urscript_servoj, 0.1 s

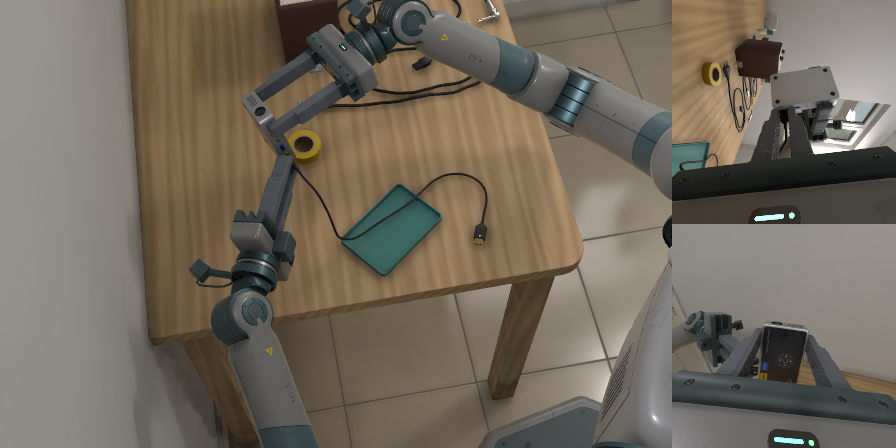R joints 37 36 -14 98 -87 56 -26, 732 -196 270, 54 83 -16, 80 -56 -20, 69. L joints 43 13 -42 88 -83 41 52, 683 -149 211, 21 -98 -3, 25 2 97, 14. Torso joints 694. Camera 232 482 1419, 25 -41 -88, -91 -41 -6
servoj([0.6454, 0.6328, -0.2510, 1.7182, -1.5210, 0.9703, -0.4520]) # right
rq_move(117) # right
servoj([0.7575, 0.2205, -0.7292, 1.5343, -1.4512, 0.7126, 0.9152]) # left
rq_move(227) # left
set_torso([0.694])

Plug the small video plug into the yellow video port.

servoj([0.6448, 0.6328, -0.2524, 1.7246, -1.4988, 0.9821, -0.4092]) # right
rq_move(137) # right
servoj([0.7602, 0.2073, -0.7341, 1.5152, -1.4733, 0.6877, 0.9218]) # left
rq_move(255) # left
